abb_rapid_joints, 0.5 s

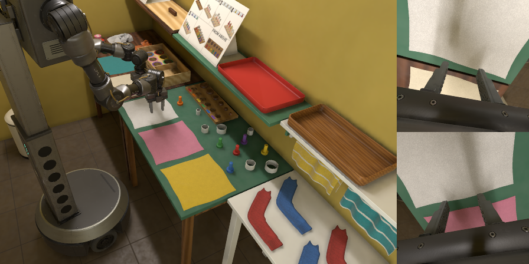R joints 12 -1 -10 76 -23 -88 -43, 473 -166 80, 0 0 -100, 97 -26 0, 52. L joints 29 -6 -27 52 -38 -78 -33, 511 46 80, 0 0 -100, -99 12 0, 52. Torso joints 945. Base. Camera -294 -1364 1155, 51 56 -66, 77 -64 5
T_ROB_R: MoveAbsJ [12.1,-1.3,-9.9,76.5,-22.6,-88.5,-42.7], vmax, fine, tool0;
T_ROB_R: g_MoveTo 52.0;
T_ROB_L: MoveAbsJ [28.7,-6.3,-26.9,51.6,-37.5,-77.6,-33.5], vmax, fine, tool0;
T_ROB_L: g_MoveTo 52.0;
Set_torso [945.0];
Set_base [0.0,0.0,0.0];

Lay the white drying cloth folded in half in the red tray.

T_ROB_R: MoveAbsJ [12.5,-1.7,-10.6,75.4,-24.0,-88.2,-44.2], vmax, fine, tool0;
T_ROB_R: g_MoveTo 49.0;
T_ROB_L: MoveAbsJ [29.6,-6.3,-28.2,50.0,-38.5,-76.2,-35.7], vmax, fine, tool0;
T_ROB_L: g_MoveTo 49.0;
